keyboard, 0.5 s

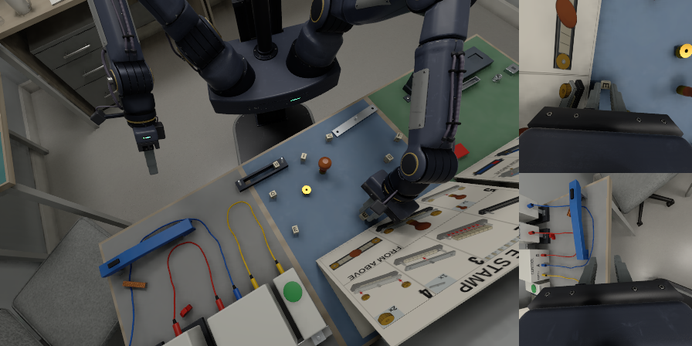R -355 576 276, -14 81 -57, -52 43 74, 32. L 204 672 157, -24 96 -16, -55 0 83, 17. Camera 705, -11 92 38, 99 12 0

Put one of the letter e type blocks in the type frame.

L> a13 r34 k4 e13 l3 x7
